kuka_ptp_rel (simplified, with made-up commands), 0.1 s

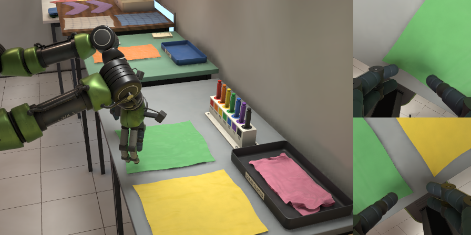R joints -11 -14 118 30 -78 131, 400 -105 77, 0 -1 -100, -50 -86 1, 39, tips 0 -28 146, 12 28 147, -12 28 147. L joints -11 -12 116 30 -78 131, 410 105 75, 0 -1 -100, 50 -87 1, 38, tips 0 28 146, 12 -27 147, -12 -28 147. Torso joints 683. Base. Camera 247 -987 634, 26 85 -46, 96 -29 0

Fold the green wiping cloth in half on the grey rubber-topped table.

R: PTP_REL {A1 0.24, A2 0.01, A3 -0.04, A4 0.16, A5 -0.09, A6 -0.21}
L: PTP_REL {A1 -0.22, A2 0.08, A3 0.00, A4 -0.28, A5 0.03, A6 0.17}
L: GRIP(38.1)
SET_base({forward -3.4, left 11.8, turn_left -0.03})
